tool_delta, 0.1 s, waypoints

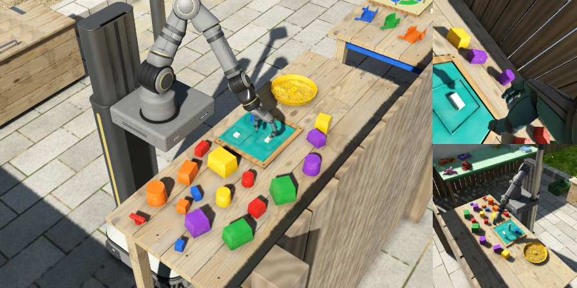R 157 1224 1347, -2 100 1, 86 2 -51, 47, tips 13 9 104, 18 69 105, 3 70 105. Base. Camera 1335, -1 69 72, 100 2 0

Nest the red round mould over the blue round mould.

R391523518499500500499t500500500i500500500m500500500 B500500500
